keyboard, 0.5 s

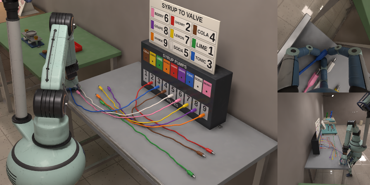R -410 1095 1837, -16 84 52, 70 -27 66, 22, tips 0 -19 131, 17 9 132, -16 10 131. Base. Camera 1101, 0 52 85, 100 0 0

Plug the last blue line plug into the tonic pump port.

> d2 s5 z5 thumb 0 -1 1
